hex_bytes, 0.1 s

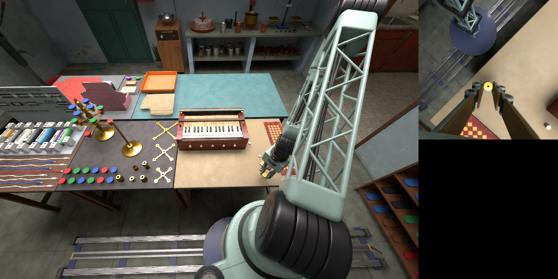R 359 935 405, 0 100 0, -62 0 78, 25. Base. Camera 1000, 0 81 59, 100 0 0

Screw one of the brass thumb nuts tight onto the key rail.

80586F7398018017E3E9C800800800
